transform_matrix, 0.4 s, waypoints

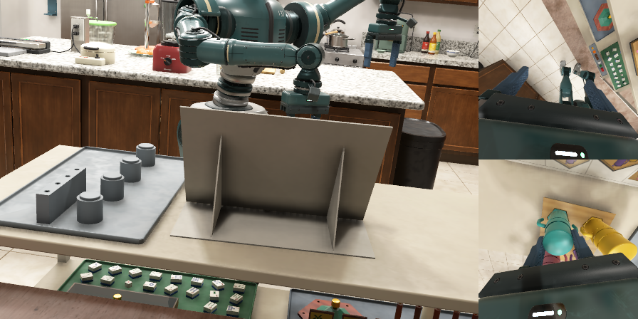R 569 -200 149, 0 -1 -100, -30 -96 0, 50. L 370 283 311, 0 0 -100, 0 -100 0, 110. Base. Camera 1558 -1106 494, -77 56 -29, 57 82 8
right matrix: 0.955 -0.295 0.005 0.569 -0.295 -0.955 -0.006 -0.200 0.006 0.004 -1.000 0.149; gripper: 0.050
left matrix: 1.000 0.001 0.003 0.370 0.001 -1.000 -0.001 0.283 0.003 0.001 -1.000 0.311; gripper: 0.110
base: 0.000 0.000 0.000

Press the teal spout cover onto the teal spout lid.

right matrix: 0.955 -0.295 0.005 0.570 -0.295 -0.955 -0.006 -0.200 0.006 0.004 -1.000 0.147; gripper: 0.064
left matrix: 1.000 0.001 0.001 0.372 0.001 -1.000 -0.001 0.282 0.001 0.001 -1.000 0.310
